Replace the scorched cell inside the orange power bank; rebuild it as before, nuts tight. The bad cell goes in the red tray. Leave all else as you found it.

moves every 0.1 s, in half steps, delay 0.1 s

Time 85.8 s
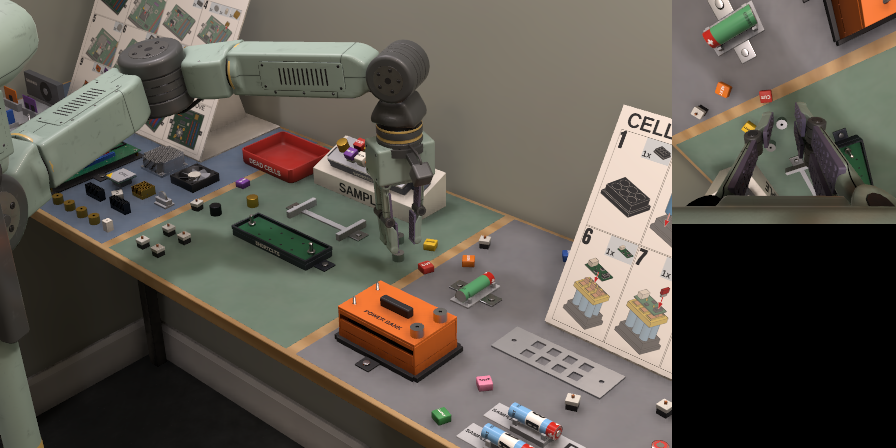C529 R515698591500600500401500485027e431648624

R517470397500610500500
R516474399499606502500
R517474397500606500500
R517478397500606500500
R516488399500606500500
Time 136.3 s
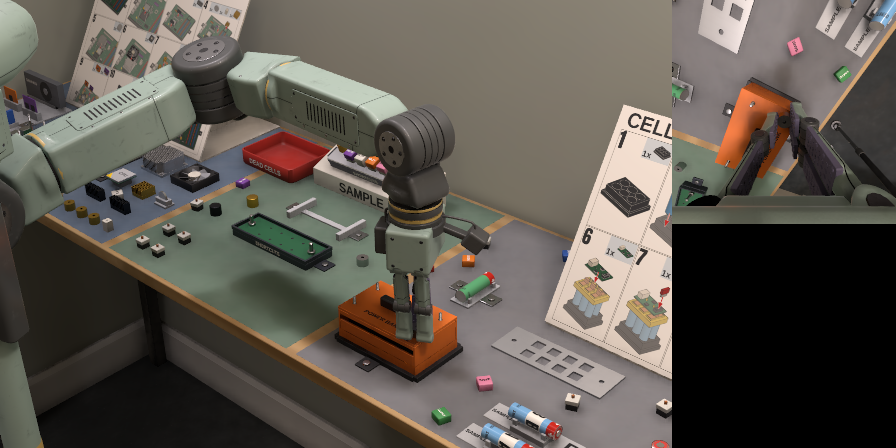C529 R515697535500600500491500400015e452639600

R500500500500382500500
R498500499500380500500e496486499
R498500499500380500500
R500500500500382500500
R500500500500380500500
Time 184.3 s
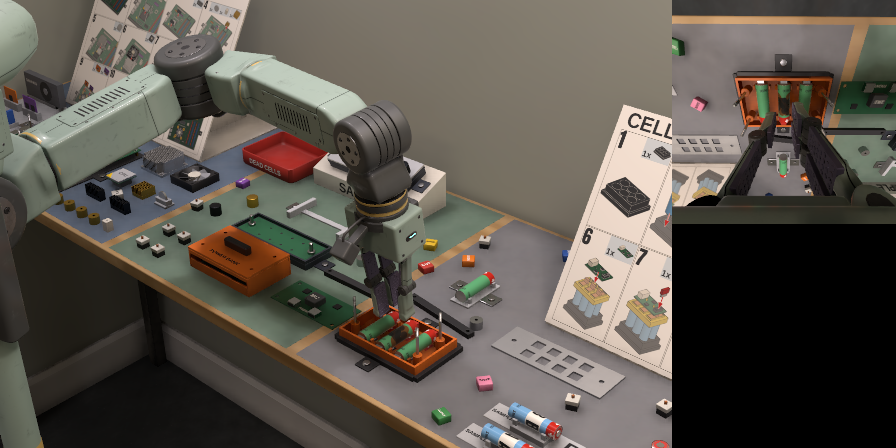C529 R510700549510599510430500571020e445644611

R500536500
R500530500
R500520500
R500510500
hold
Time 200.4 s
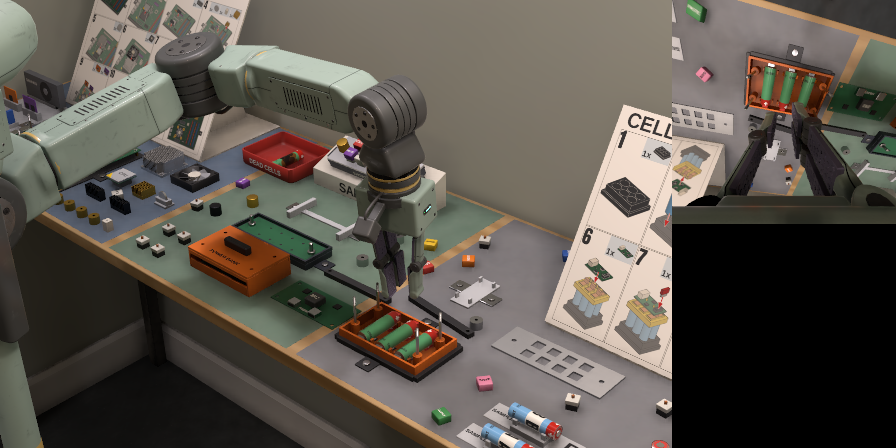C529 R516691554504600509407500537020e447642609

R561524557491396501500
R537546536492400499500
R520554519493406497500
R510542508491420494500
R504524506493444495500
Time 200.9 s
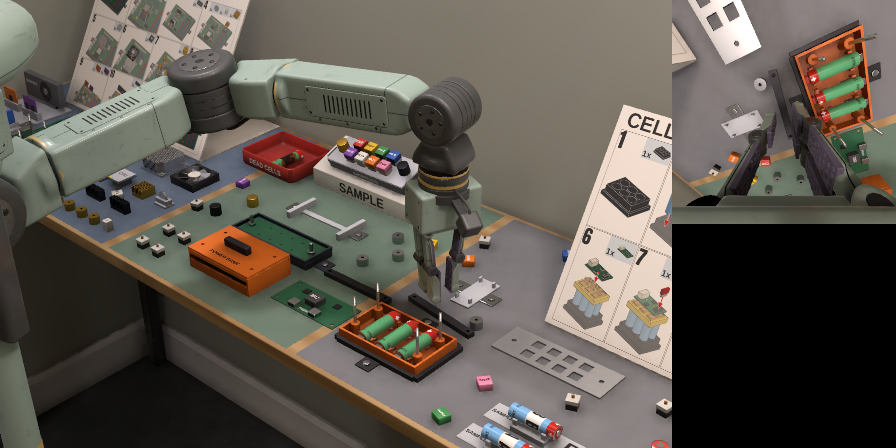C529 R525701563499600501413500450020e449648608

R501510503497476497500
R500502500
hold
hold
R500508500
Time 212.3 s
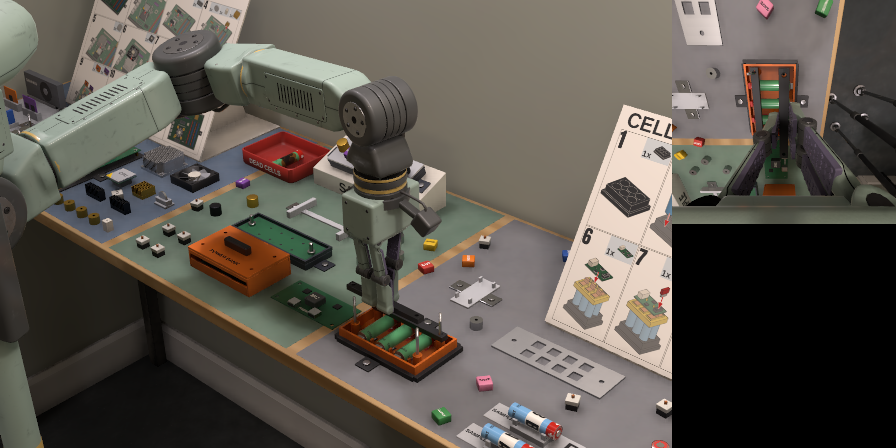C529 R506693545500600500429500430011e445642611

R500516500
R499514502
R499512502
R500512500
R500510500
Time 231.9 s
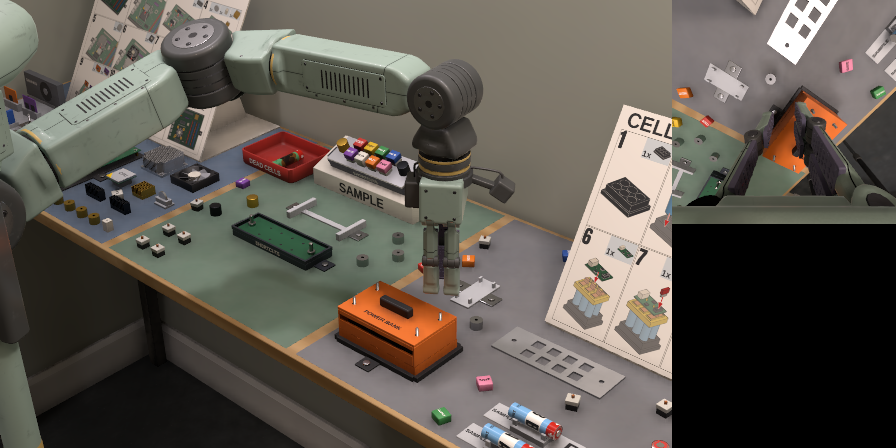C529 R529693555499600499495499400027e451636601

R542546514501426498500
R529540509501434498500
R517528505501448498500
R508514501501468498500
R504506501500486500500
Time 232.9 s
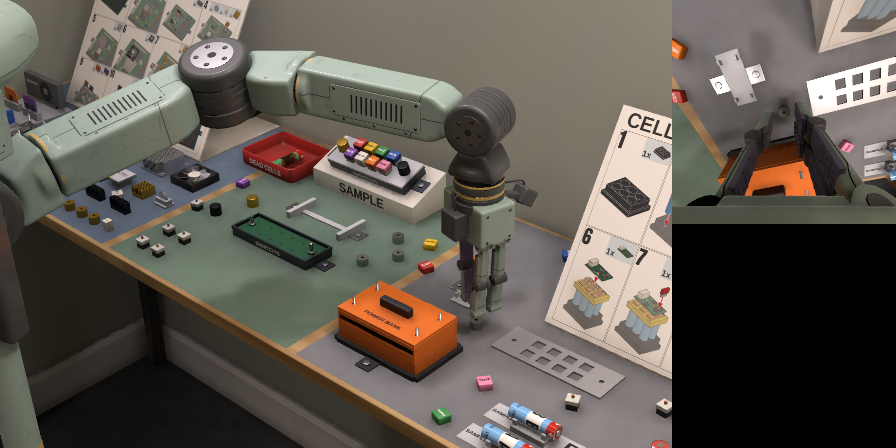C529 R536702557500600500548500412027e455640597

R498524499
R500530500
R500532500
R500526500
R500514500
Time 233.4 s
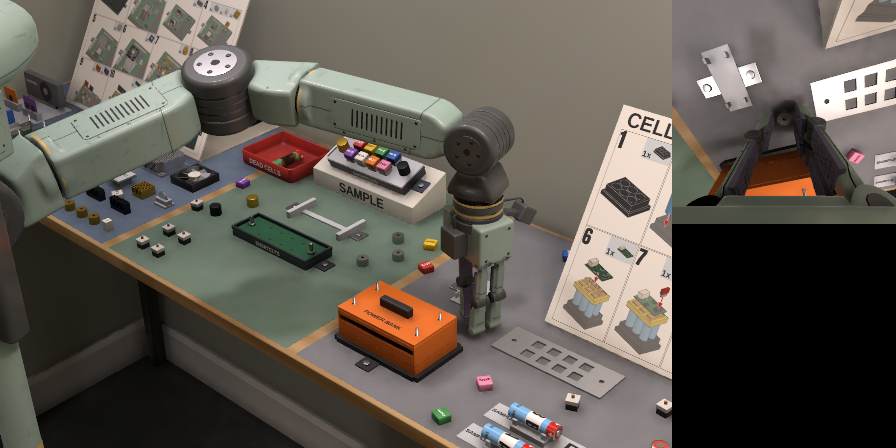C529 R536709557500600500548500412027e455643597

hold
hold
R500500500500500500481
hold
hold
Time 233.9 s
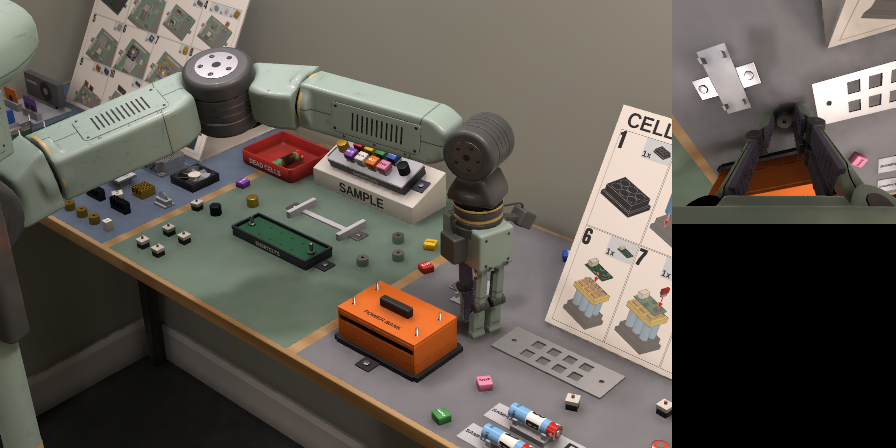C529 R536710557500600500548500412019e455644597

hold
hold
hold
hold
hold
R500486500
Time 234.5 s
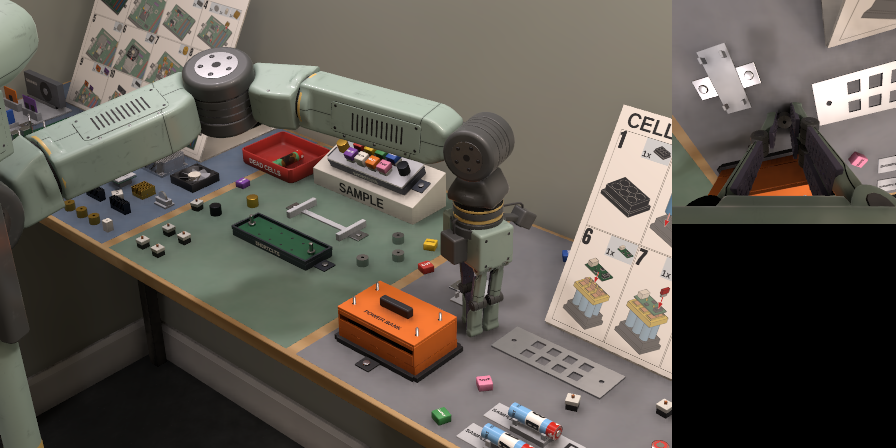C529 R536710557500600500548500412016e455644597

R498470499500496500500
R494452493500470500500
R486438486500442500500e492466499
R472428472500428500500e489458500
R459430458501426503500
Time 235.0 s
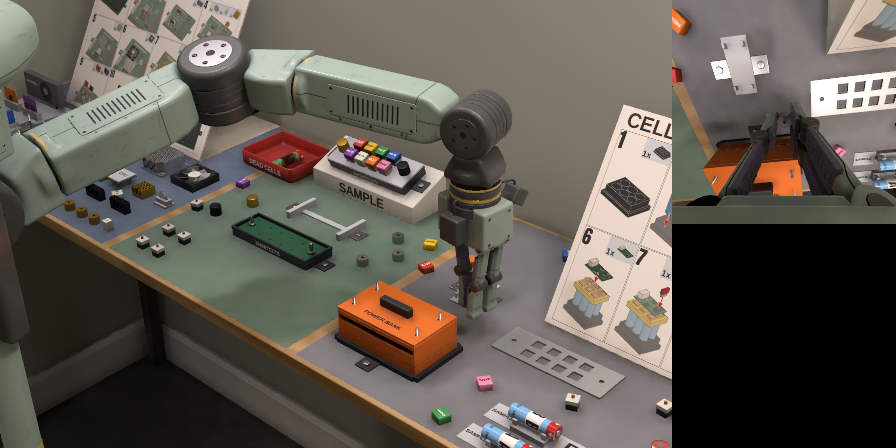C529 R534698555501600500571499430016e453636598

R444452441501424503500
R435484431500424500500
R440500440500426500500e492496510
R451502450499428502500e498504506
R466506465497436501500
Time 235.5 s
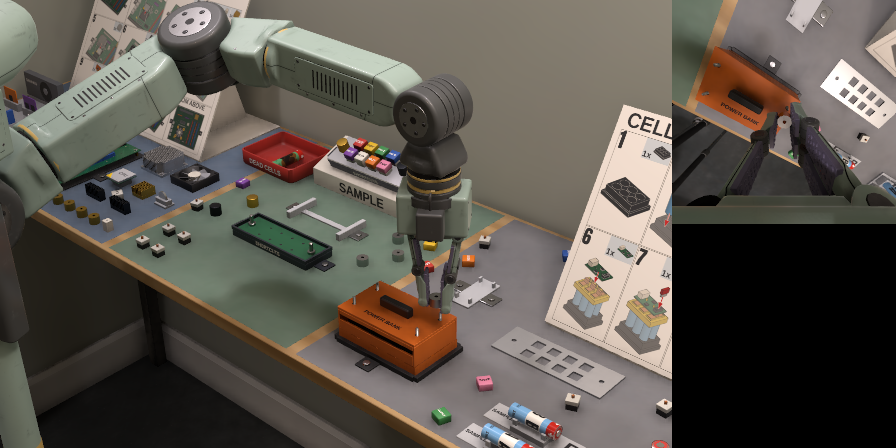C529 R519690539501600501600499493016e450629598

R480506479497450501500
R493504491499472502500
R499502497
R500502500500498500500
hold
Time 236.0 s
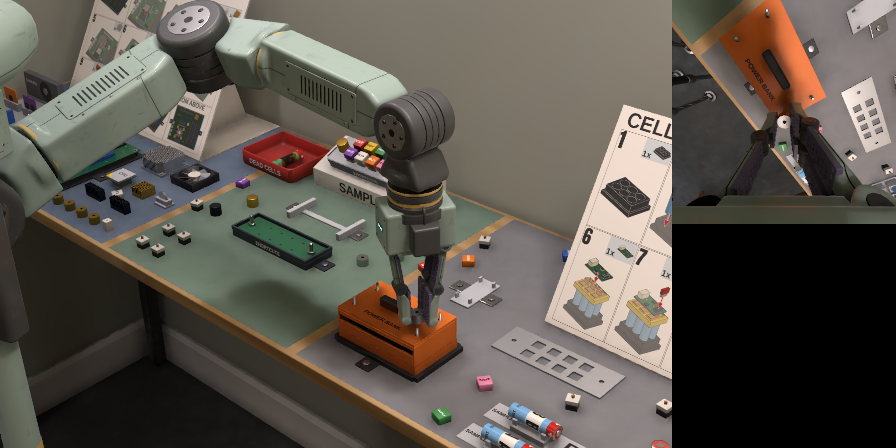C529 R515691535500600500597500523016e450627598

R500500500
hold
R500504500500496500500
R499510502500494500500
R499514502500496500500
R500512500
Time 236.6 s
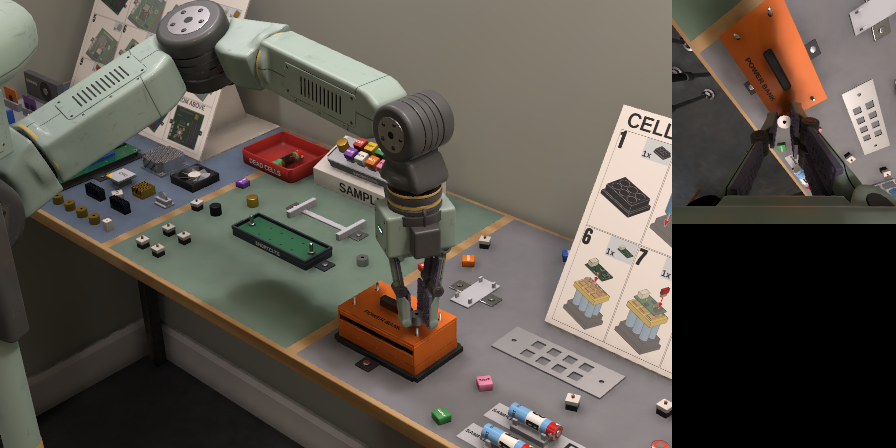C529 R515693535500600500597500526016e450628598

R500510500
R501510498
R500510500
R500510500
R500506500
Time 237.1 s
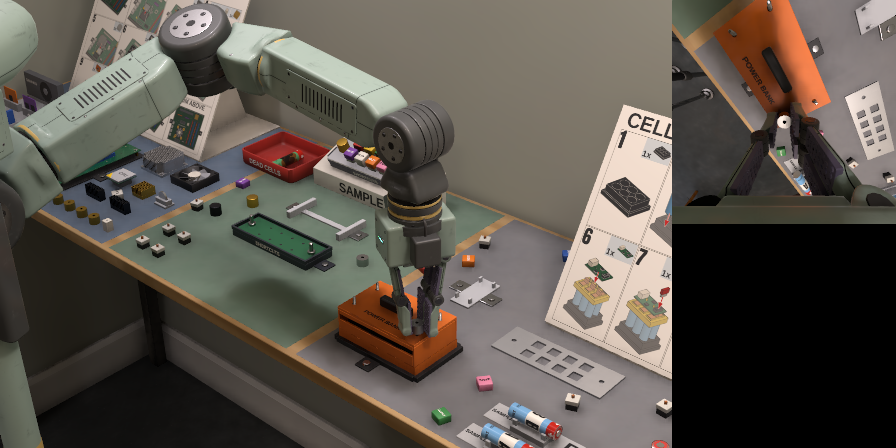C529 R515696535500600500597500526016e450629598

hold
hold
R499502502500550500500
R499502502500600500500
R499502502500618500500
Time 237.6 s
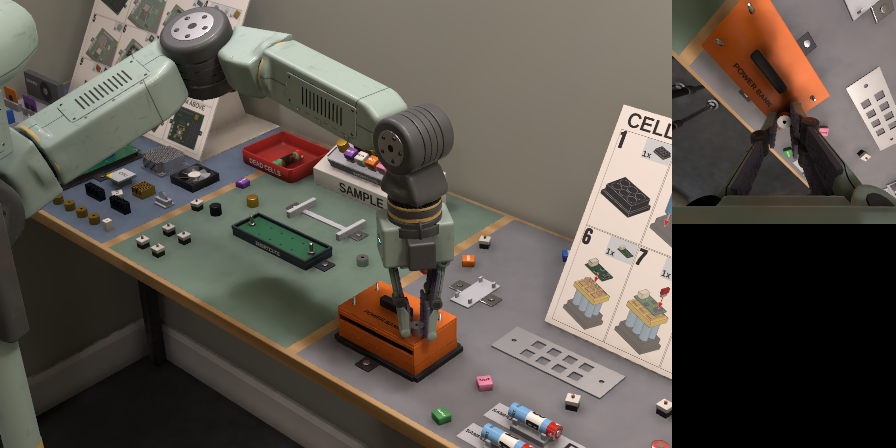C529 R515696535500600500600500491016e451631599

R500502500500620500500
R500502500500620500500
R500502500500618500500
R500502500500620500500
R500502500500620500500
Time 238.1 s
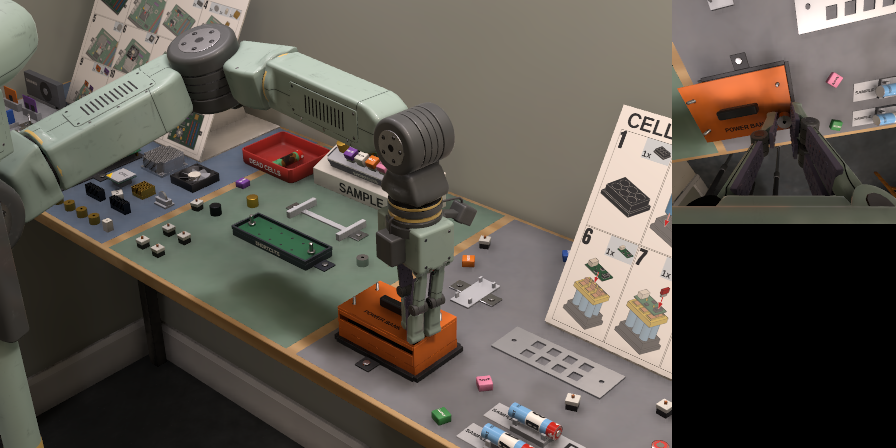C529 R515696535500600500535500406016e452637600

R500502500500620500500
R500502500500620500500
R500502500500620500500
R500502500500618500500
R500502500500620500500e504522501
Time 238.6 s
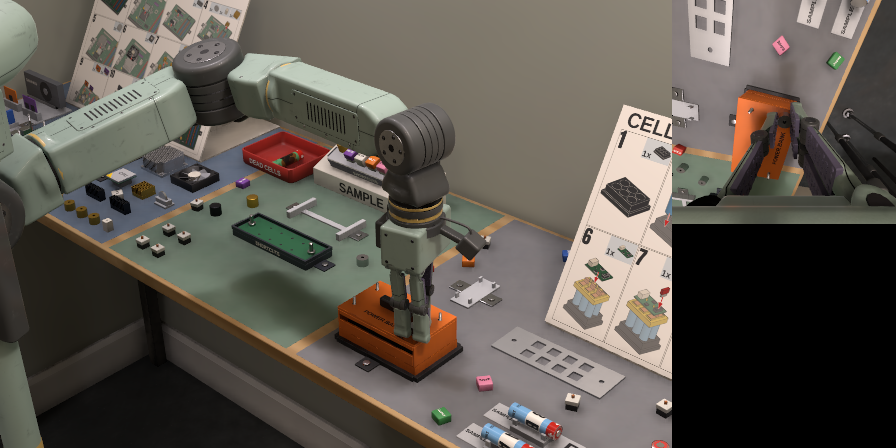C529 R515696535500600500431500428016e453642601

R498502499500622500500
R498502499500620500500
R498502499500620500500
R498502499500620500500
R498502499500620500500
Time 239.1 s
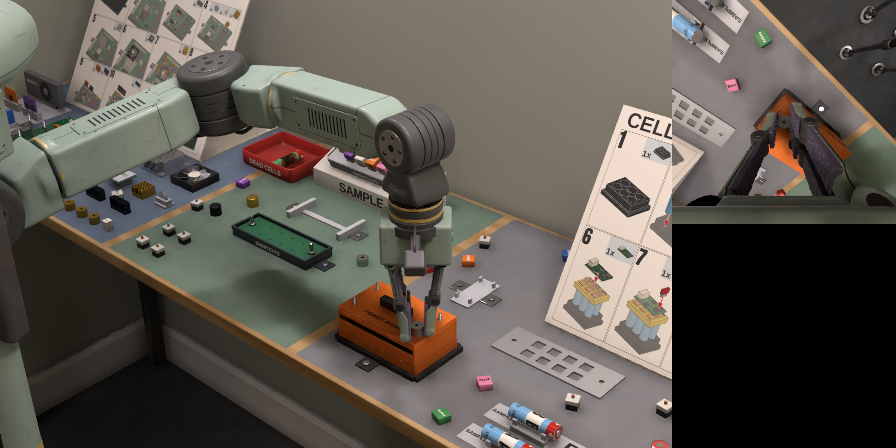C529 R515696535500600500405500532016e454646601

R498502499500620500500
R498502499500622500500
R497502501500620500500
R497502501500620500500
R497502501500622500500
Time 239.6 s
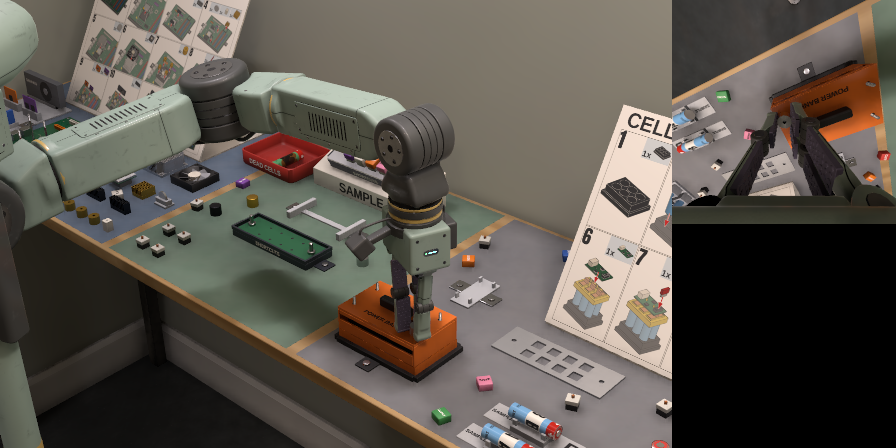C529 R515696535500600500486500599016e454648601

R499502502500614500510e502516501
R499502502500570500508
R500502500500514500500
R500500500500452500500
R500498500500406500500
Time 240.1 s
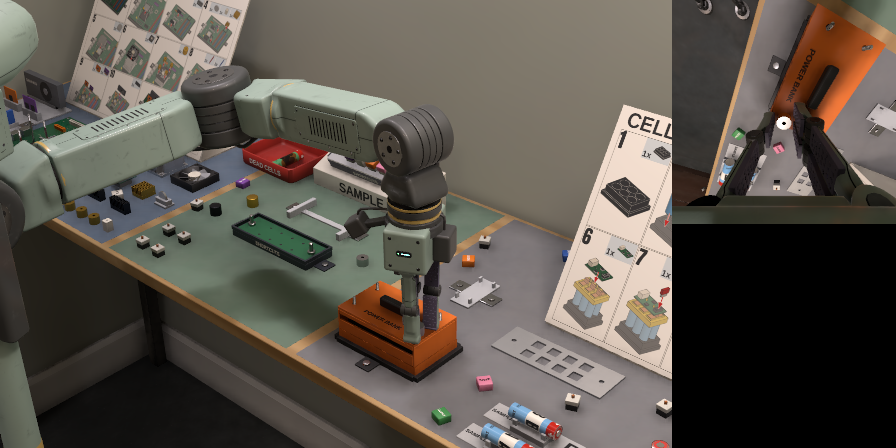C529 R515697535500600500524500597024e454650601

R500498500500384500500
R500500500500380500500
R502500501500382500500
R502500501500380500500
R500500500500380500500e501496498
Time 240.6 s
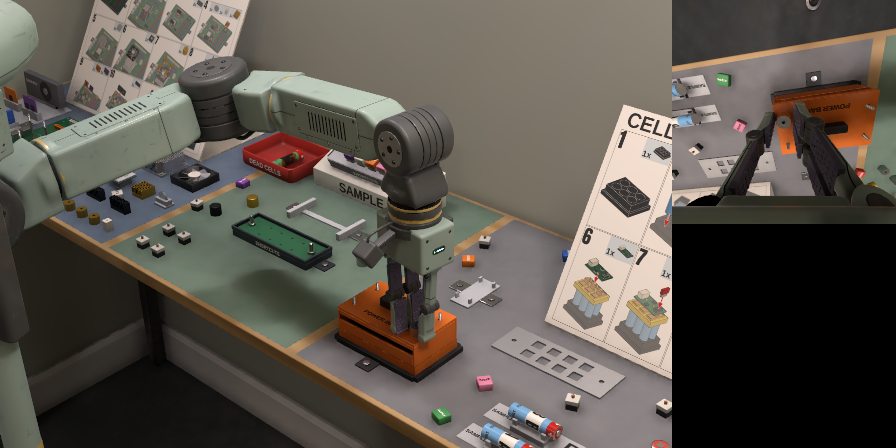C529 R515696535500600500425500566024e454646601

R500500500500380500500
R500500500500380500500
R500500500500380500500
R500498500498382499500
R499498502498384499500
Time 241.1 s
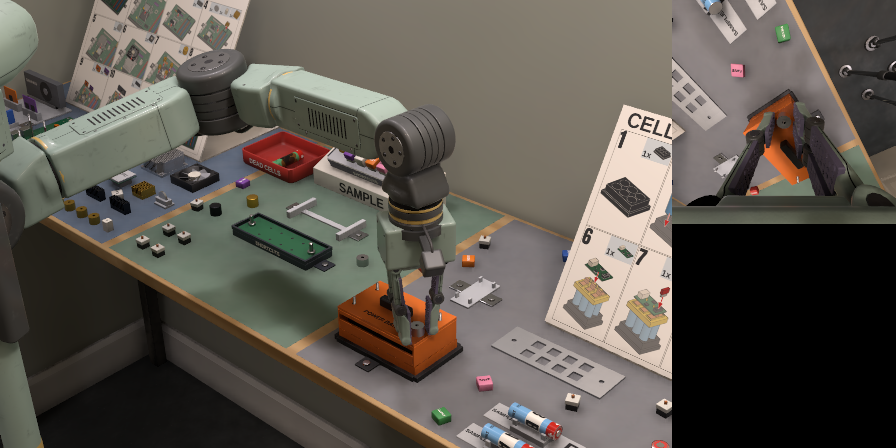C529 R515696535500600500408500460024e453644601

R499500502500382500500
R500500500500380500500
R500500500500382500500
R498500499500382500500
R500500500500380500500
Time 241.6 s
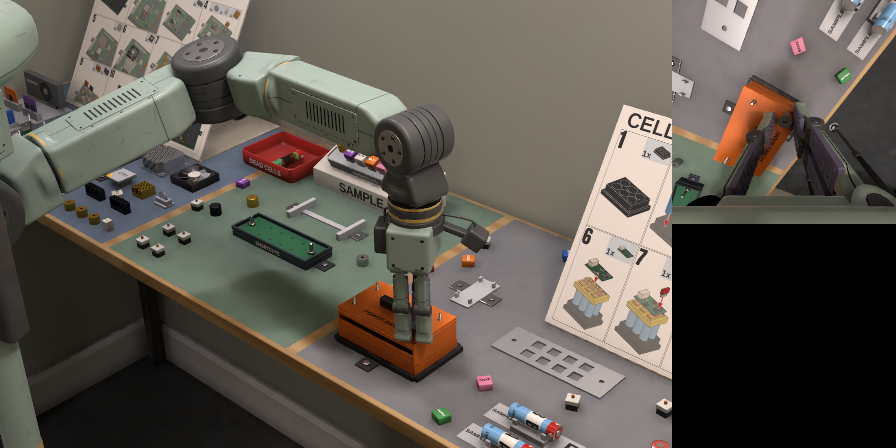C529 R515696535500600500494500400024e452639600

R500500500500380500500e496488500
R500500500500382500500
R498500499500384500500
R500498500500382500500
R500498500500382500500
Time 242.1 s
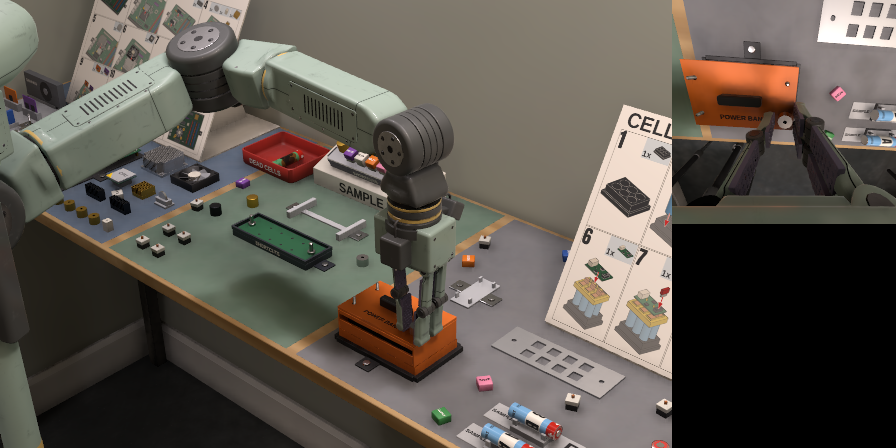C529 R515696535500600500587500451024e451634600

R500500500500380500500
R499500497500390500484
R501500498500428500500
R500500500500480500500
R500500500500544500500
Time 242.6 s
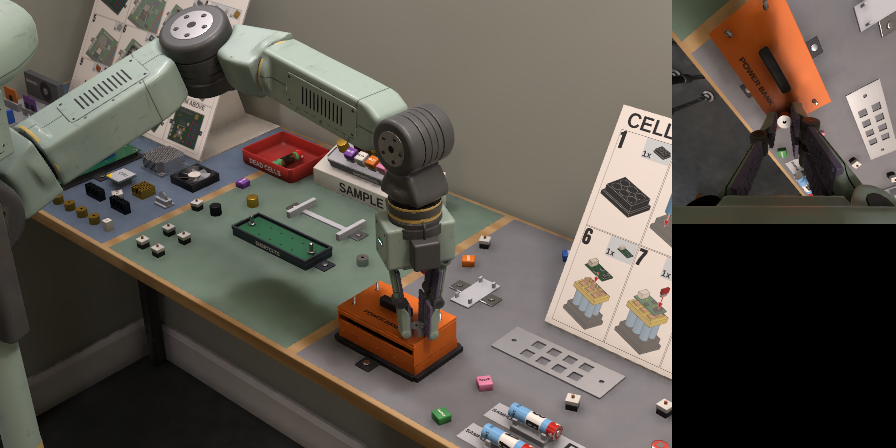C529 R515696535500600500597500524016e450629598

R497500501500594500500
R500500500500614500500
R500500500499622502500
R500500500499622502500
R499500502500622500500
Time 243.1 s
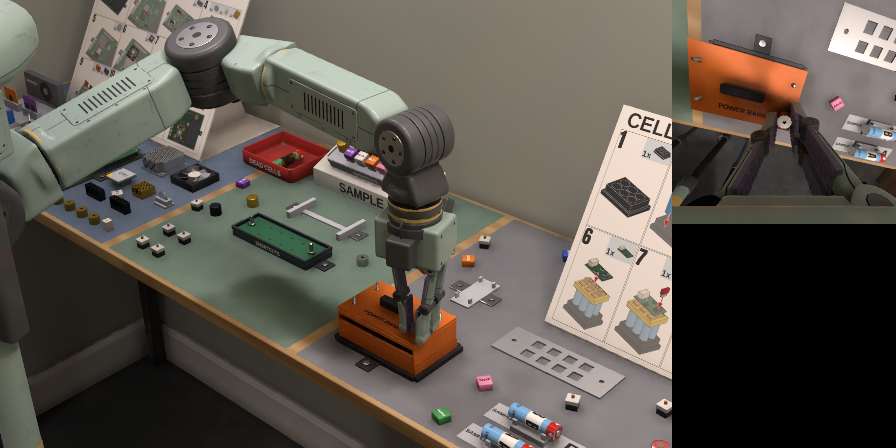C529 R515696535500600500571500430015e452635600

R499500502500618500500
R500500500500620500500
R500500500500618500500e505526504
R500500500500620500500
R500500500500622500500
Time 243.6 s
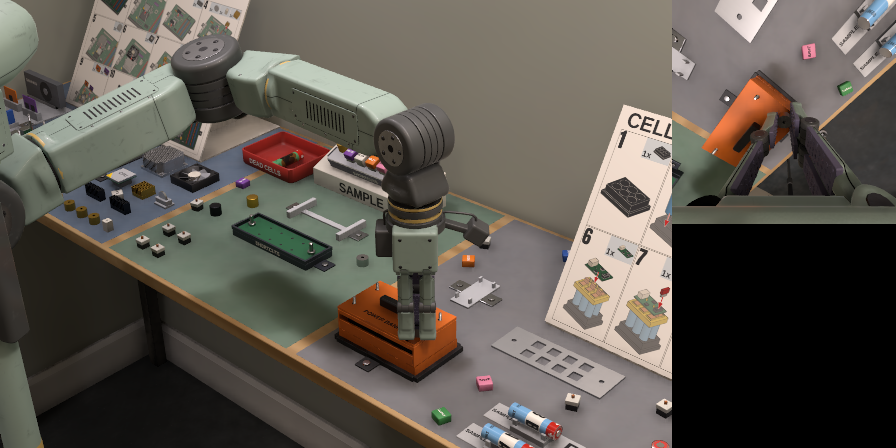C529 R515696535500600500468500405015e453641601

R499500502500620500500
R499500502500618500500
R500500500500620500500
R500500500500618500500
R500500500500618500500
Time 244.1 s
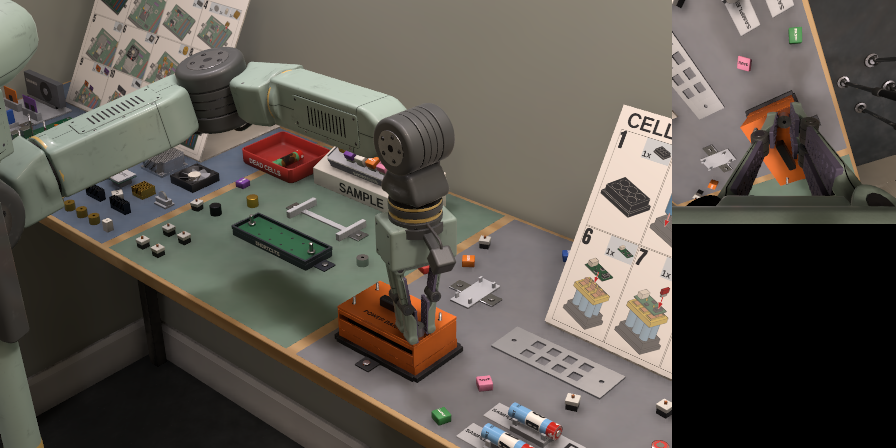C529 R515696535500600500401500488015e453645601

R500500500500618500500
R500500500500618500500
R498500499500620500500
R498500499500618500500
R500500500500620500500e503514499
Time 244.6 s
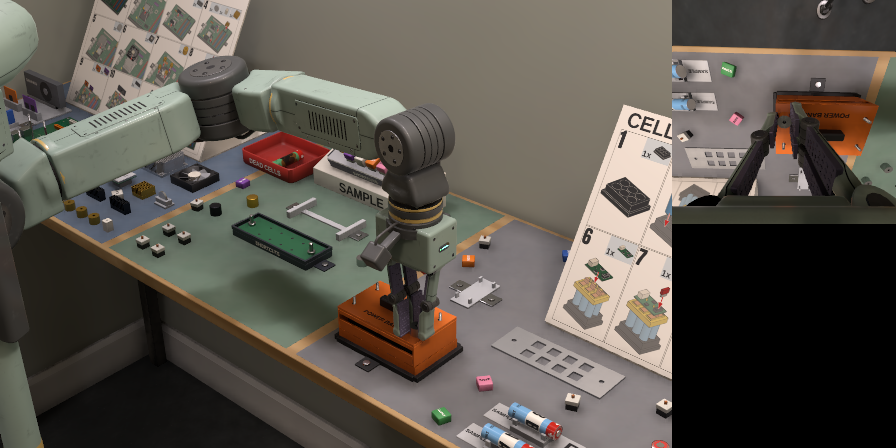C529 R515696535500600500446500584015e454647601

R499500502500620500500
R499500502500618500500
R498500499500612500500
R498500499500568500500
R500500500500526500500
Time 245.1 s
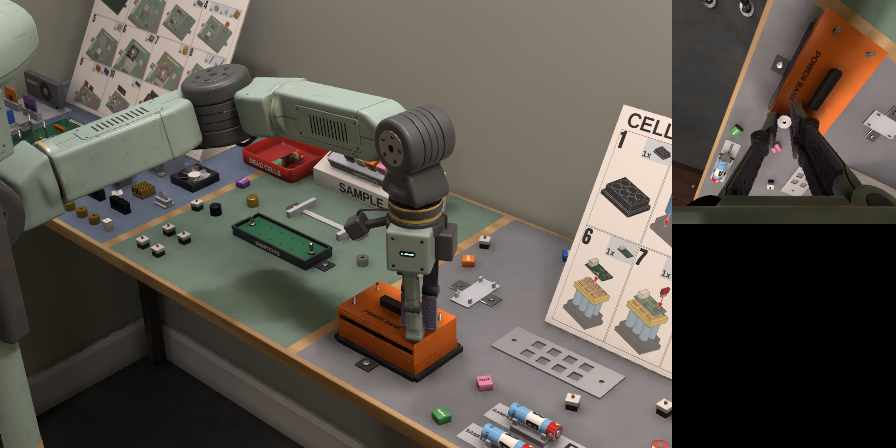C529 R515696535500600500538500592015e454650600

hold
hold
R500500500500496500510
R500500500500486500508
R500500500500448500500
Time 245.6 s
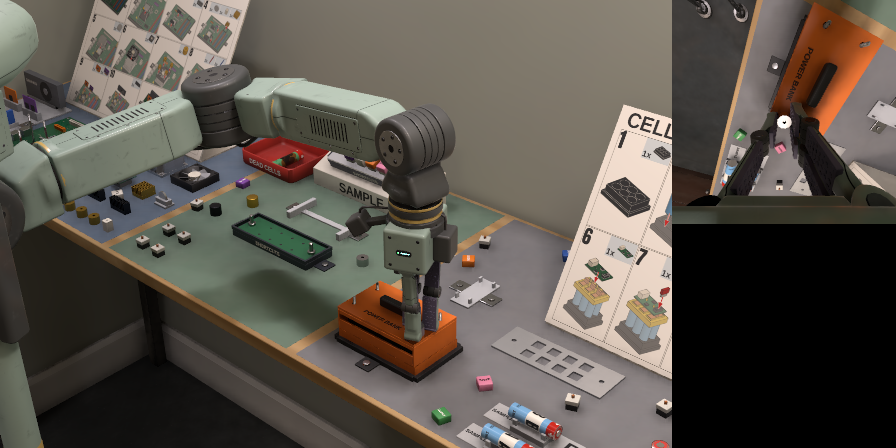C529 R515696535500600500536500593020e454650600

R500500500500406500500e500498500
R500500500500386500500
R500500500500384500500
R500500500500380500500
R500500500500380500500
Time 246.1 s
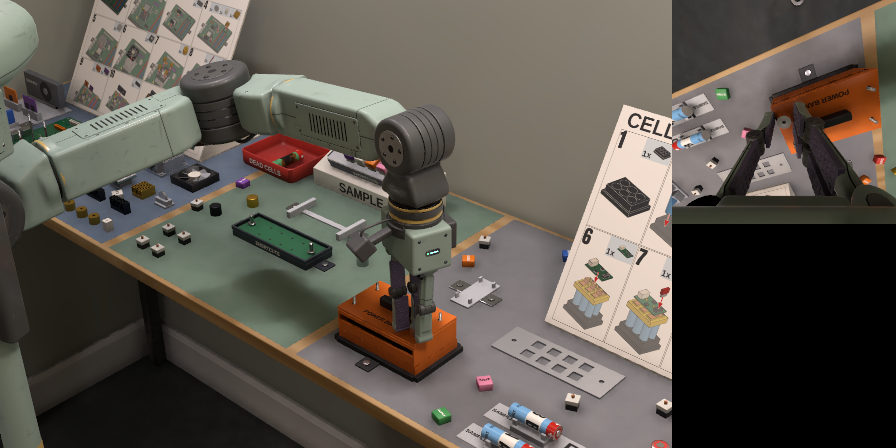C529 R515696535500600500441500581023e454648601

R500498500500380500500
R499500502500384500500e501492498
R499500502500382500500
R502500501500380500500
R502500501500384500500
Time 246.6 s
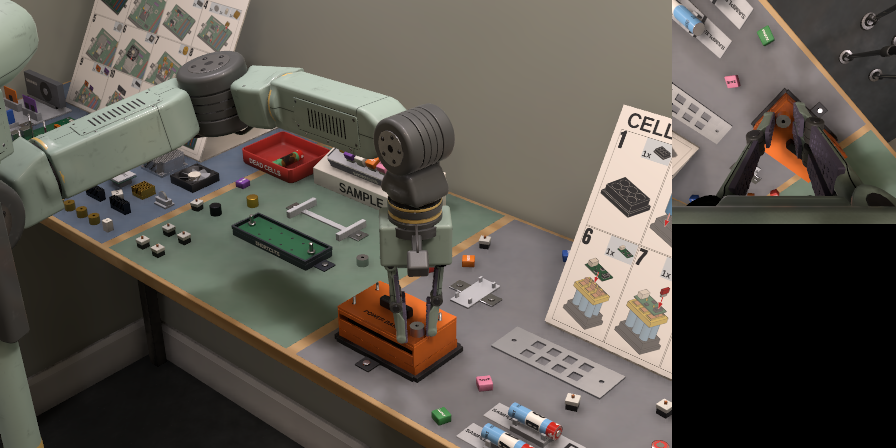C529 R515696536500600500402500482023e453645601

R500500500500382500500
R498500499500384500500
R500498500500380500500e498490499
R500500500500380500500
R500500500500382500500
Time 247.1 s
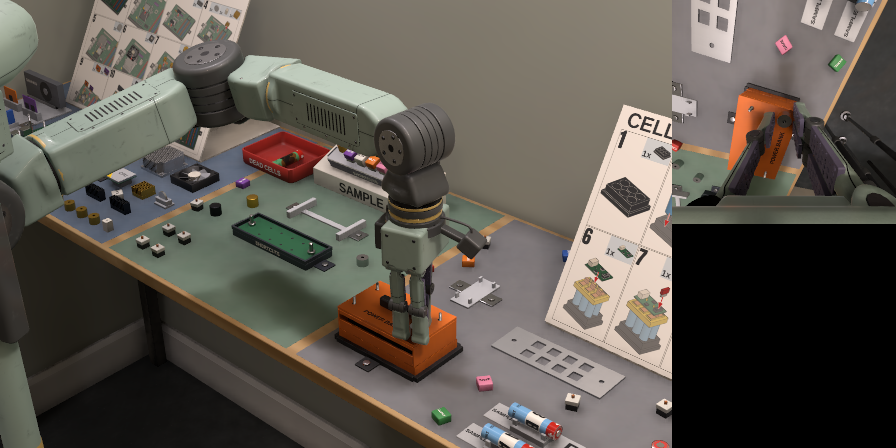C529 R515696535500600500473500404023e453641601

R498500499500382500500
R500500500500380500500
R499500502500380500500
R500500500500380500500
R498500499500382500500
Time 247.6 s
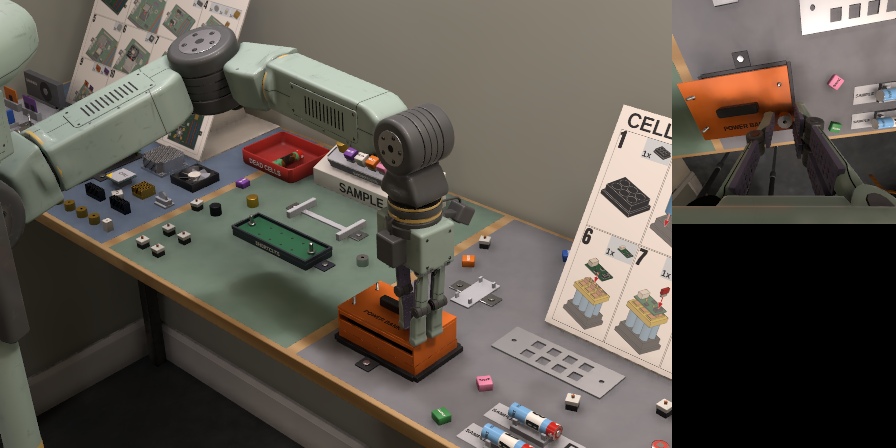C529 R515696536500600500574500433023e452635600

R500500500500382500500e497484497
R500500500500382500500
R501500498500388500485
R501498498500428500500
R500498500500478500500
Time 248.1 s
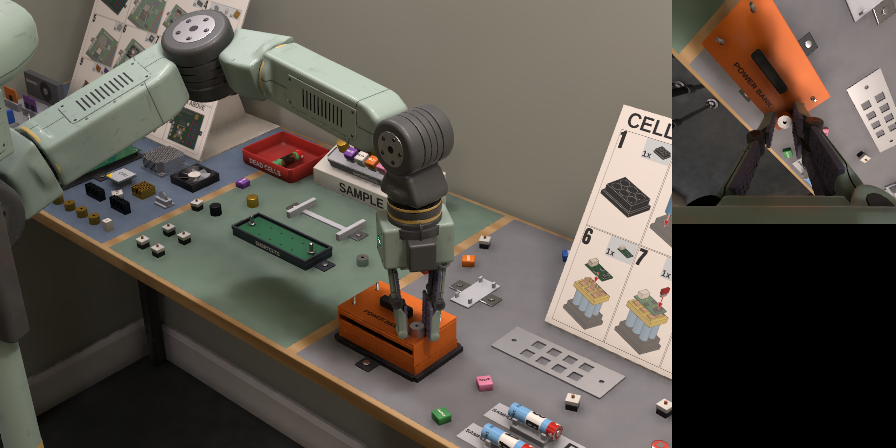C529 R515696535500600500597500524017e451630599

R500500500500544500500
R500500500500594500500
R499500502500616500500
R499500502500622500500
R500500500500620500500
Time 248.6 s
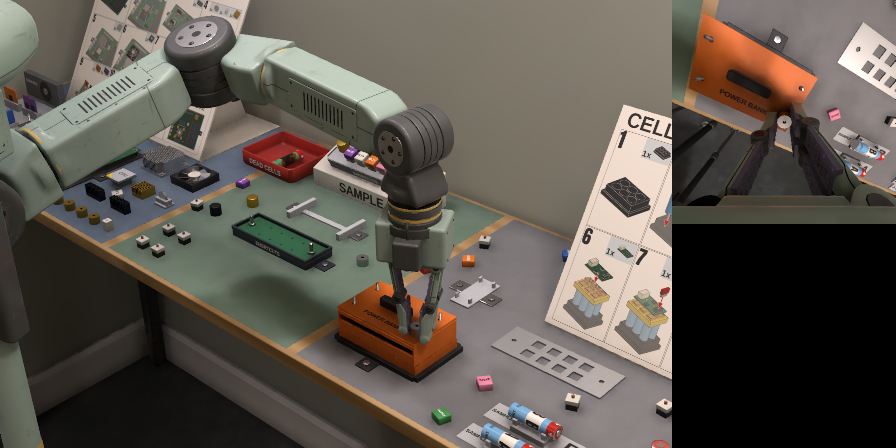C529 R515696535500600500585500448016e451635600

R500500500500618500500
R500500500500618500500
R500500500500618500500
R500500500500618500500
R500500500500618500500
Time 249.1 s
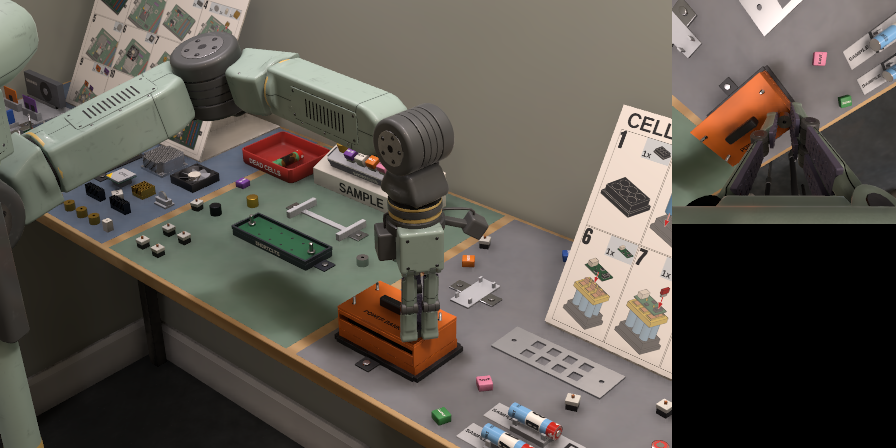C529 R515696535500600500490500400016e452640601

R500500500500620500500
R500500500500620500500e504522501
R500500500500620500500
R498500499500620500500
R498500499500622500500
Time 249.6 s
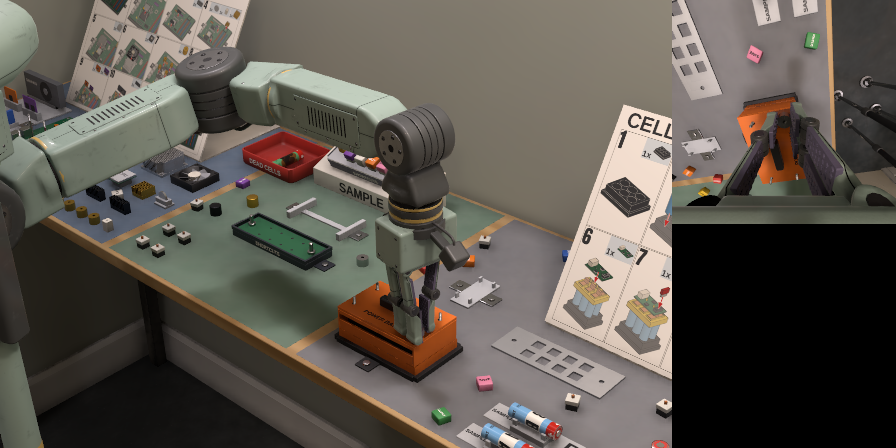C529 R515696535500600500406500465016e453645601

R498500499500620500500
R500500500500620500500
R500500500500620500500
R497500501500620500500
R497500501500620500500
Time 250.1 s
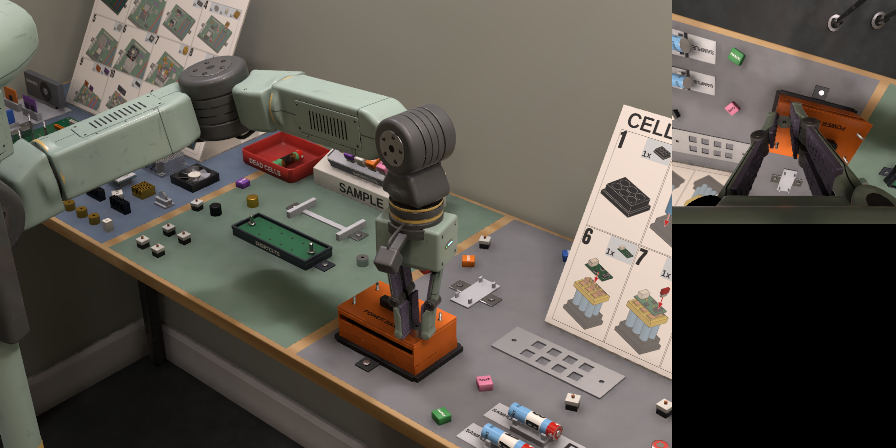C529 R515696535500600500428500569016e454647601

R497500501500622500500
R500500500500622500500
R500500500500622500500
R497500501500610500510
R497500501500568500508
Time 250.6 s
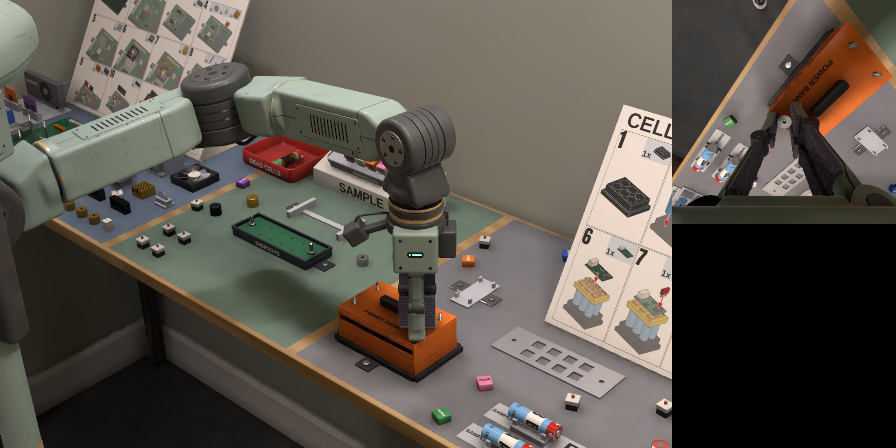C529 R515696535500600500529500596017e454649600

R500500500500514500500
R502500501500452500500e499506502
R500500500500406500500
R500500500500386500500
R501500498501380498500
